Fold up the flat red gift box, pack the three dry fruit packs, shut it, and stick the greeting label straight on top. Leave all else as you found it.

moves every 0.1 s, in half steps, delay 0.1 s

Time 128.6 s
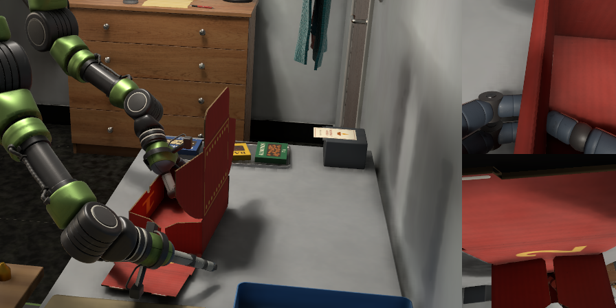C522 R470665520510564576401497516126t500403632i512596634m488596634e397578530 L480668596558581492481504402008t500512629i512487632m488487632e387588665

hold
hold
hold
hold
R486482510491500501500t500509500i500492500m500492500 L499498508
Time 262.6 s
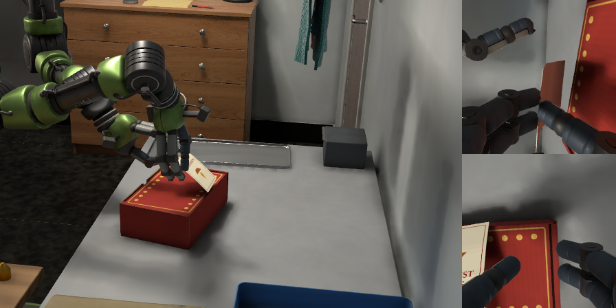C522 R477631552517598495471500404031t500475646i512524647m488523647e382603557 L469634579592524469477597508000t500507644i512493646m488495646e381605671

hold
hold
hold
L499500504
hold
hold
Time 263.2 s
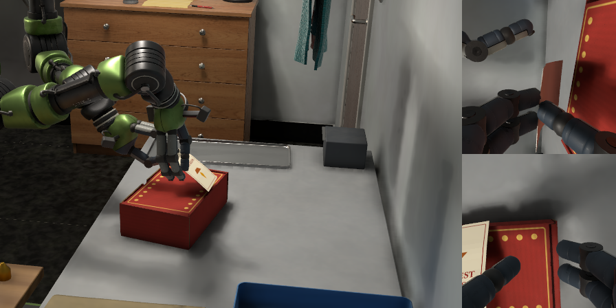C522 R477631552517598495471500404031t500475646i512524647m488523647e382603557 L469634579592524469477597508000t500507644i512493646m488495646e381605671

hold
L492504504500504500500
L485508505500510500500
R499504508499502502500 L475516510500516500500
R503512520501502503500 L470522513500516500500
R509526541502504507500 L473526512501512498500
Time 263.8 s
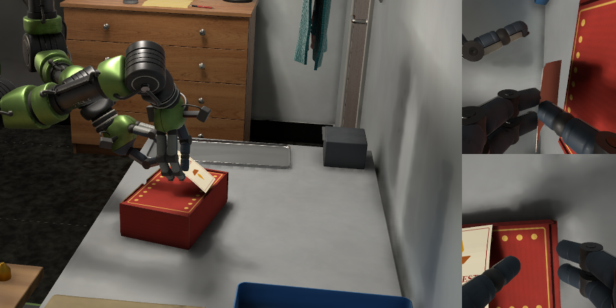C522 R477631552517598495470500405031t500475646i512524647m488523647e382603557 L467636580590525464477597509000t500507644i512493646m488495646e379605674

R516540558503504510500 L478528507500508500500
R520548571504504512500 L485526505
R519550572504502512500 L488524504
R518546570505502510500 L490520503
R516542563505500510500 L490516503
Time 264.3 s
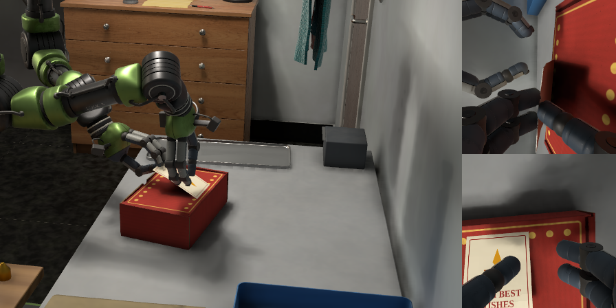C522 R479639563510599496468500405031t500475646i512524647m488523647e385603558 L463641581588525459478597510000t500507644i512493646m488495646e377604678

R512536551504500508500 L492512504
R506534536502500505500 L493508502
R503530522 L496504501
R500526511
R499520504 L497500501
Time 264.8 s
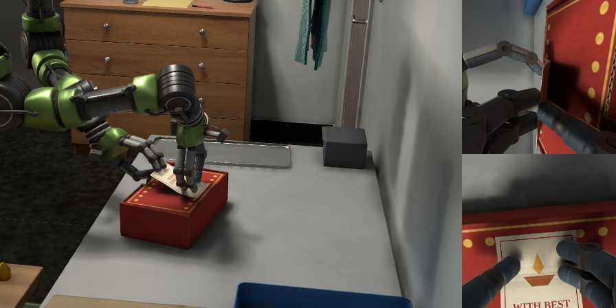C522 R482648574503600499467500405031t500475646i512524647m488523647e389602560 L462645582588525459478597510000t500507644i512493646m488495646e377604679

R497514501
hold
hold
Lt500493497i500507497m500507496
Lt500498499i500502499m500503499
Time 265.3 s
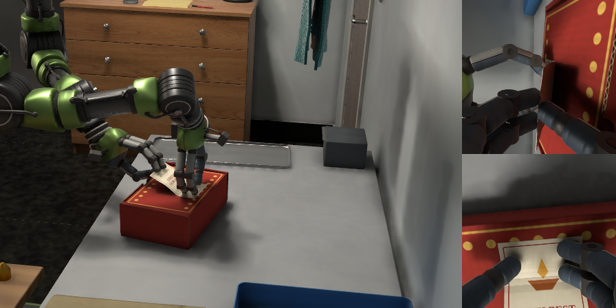C522 R483650575504600499467500405031t500476645i512524646m488524646e389602560 L462645582588525459478597510000t500507644i512493646m488495646e377604678

Lt500501500i500499500m500499500
Rt500499501 Lt500502500i500498500m500498500
Rm500500501 Lt500503500i500497500m500496500
R498514499 Lt500505500i500495500m500495500
Rt500498501 Lt500508500i500494500m500492500
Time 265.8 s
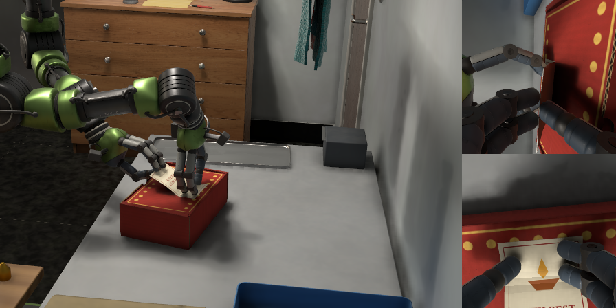C522 R483650575504600499467500405031t500476645i512524646m488524646e389602560 L461645582588525459478597510000t500509645i512492646m488493646e377604679

Lt500509501
Lt500508501i500497500
Lt500506501
hold
Li500499500
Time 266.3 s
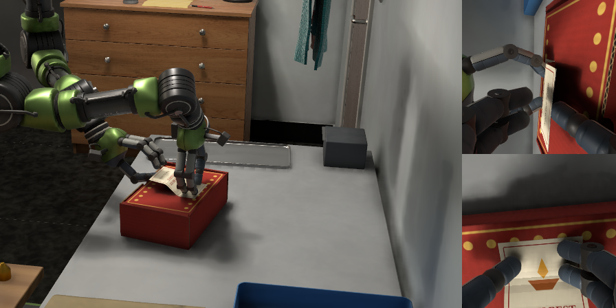C522 R483650575504600499467500405031t500476645i512524646m488524646e389602560 L461645582588525459478597510017t500519645i512486646m488485647e377604679

Rt500497501i500499501 Lt500500501
R498516499 Lt500499500
L500498500t500498500
R498518499m500500501 Lt500498499
Lt500497499
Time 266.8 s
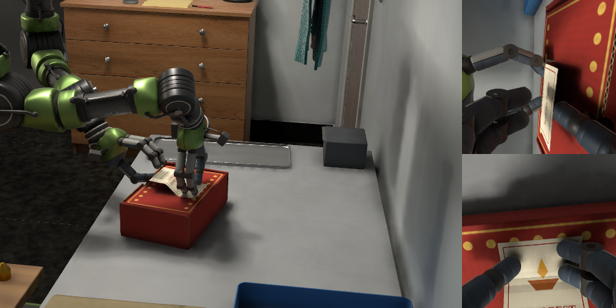C522 R483650575504600499467500405031t500475645i512524647m488524646e389602560 L461644582588524459478597510018t500520646i512485646m488485647e377604679

hold
Lt500498500
hold
Rt500497501
Lt500499500
